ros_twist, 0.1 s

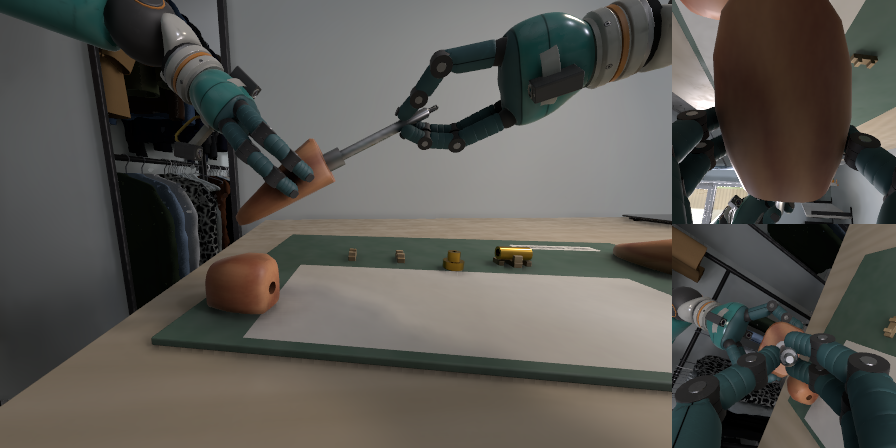R 488 -88 211, 42 87 -26, 45 -45 -77, 1, tips 0 -10 145, 12 9 146, -12 8 147. L 494 43 145, -2 -72 -70, 100 -3 0, 75, tips 0 47 145, 12 -46 146, -12 -43 146. Base. Head 0 10. Camera 183 0 143, 98 0 -18, 0 -100 0

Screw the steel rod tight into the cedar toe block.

right_twist: {linear: {x: 0.000, y: 0.000, z: 0.000}, angular: {x: 0.00, y: 0.00, z: 0.00}}
right_gripper: {position: 0.000}
right_thumb: {thumb_x: 0.000, thumb_y: -0.009, thumb_z: 0.010}
right_index: {index_x: 0.000, index_y: 0.011, index_z: 0.001}
right_middle: {middle_x: 0.000, middle_y: 0.000, middle_z: 0.000}
left_twist: {linear: {x: 0.000, y: 0.000, z: 0.000}, angular: {x: 0.00, y: 0.00, z: 0.00}}
left_gripper: {position: 0.060}
left_thumb: {thumb_x: 0.000, thumb_y: 0.000, thumb_z: 0.000}
left_index: {index_x: 0.000, index_y: 0.000, index_z: 0.000}
left_middle: {middle_x: 0.000, middle_y: 0.000, middle_z: 0.000}
cmd_vel: {linear: {x: 0.000, y: 0.000}, angular: {z: 0.00}}
head: {pan: 0.00, tilt: 0.00}
